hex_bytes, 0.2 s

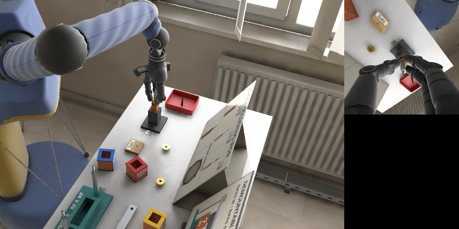R -10 1042 1187, 0 100 -1, -37 1 93, 8, tips 0 -16 176, 15 14 177, -15 15 178. Camera 1182, 3 69 73, 100 -5 0

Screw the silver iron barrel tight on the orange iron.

81080380C7FC7FEC9BFFF800800800800800800800800800
